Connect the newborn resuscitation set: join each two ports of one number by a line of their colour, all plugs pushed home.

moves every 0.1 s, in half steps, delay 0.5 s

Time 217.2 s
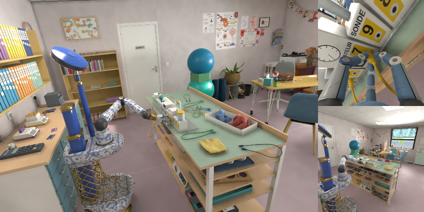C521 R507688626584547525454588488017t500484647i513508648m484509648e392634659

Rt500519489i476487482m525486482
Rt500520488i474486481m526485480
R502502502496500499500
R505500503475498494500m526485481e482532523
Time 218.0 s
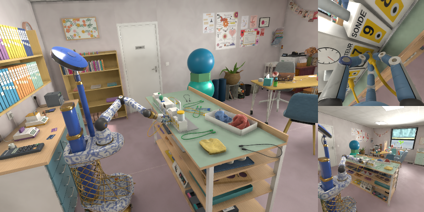C521 R508688627581553524449585486012t500487645i512506646m486508646e393631657

R512502500552500518500t500522486i469482474m531480475
R514502498571502525500
R514502498571502527500e568434430
R512500498561502524500e559456438
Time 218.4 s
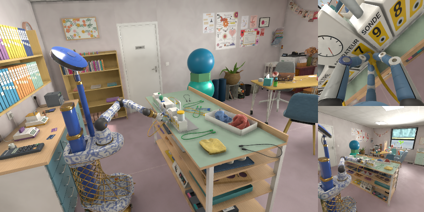C521 R508688627585552509455580460012t500489645i511507646m486509646e387640663

R508500499543500517500
R507502503497498496500
R507502507454498477500
R506504511432500471500
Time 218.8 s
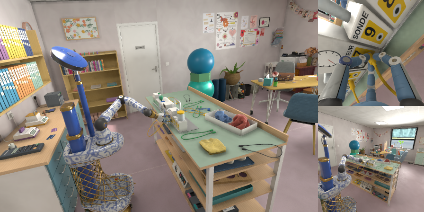C521 R509688627579555528445583492011t500489645i511507646m486509646e394630656

R506504511430500469500e439590571
R508504511443500475500t500522487m533482474
R510504509463500486500
R511504502505500503500
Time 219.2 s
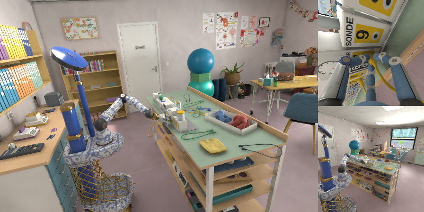C521 R510688627577554535442581503011t500489644i511508646m485509646e400624649

R512504500541500516500
R512502500543500517500
R512502500529500514500
R511502502513500508500
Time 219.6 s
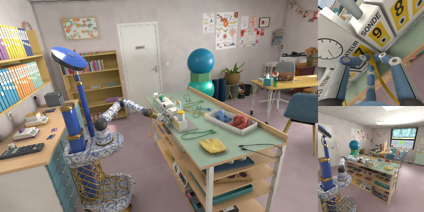C521 R510688627586549512457583464011t500489644i510508646m485508646e388639662

hold
hold
R512502500530498511500t500521488m532480474e537478468
R516502497557496523500e563460439
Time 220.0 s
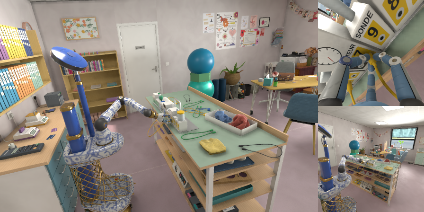C521 R510688627582553523450585483011t500489645i511507645m486509646e392632658

R516500497550496522500
R514500502529496514500t500522486i470481475m532480475
R513500506488496498500
R512500510449498484500
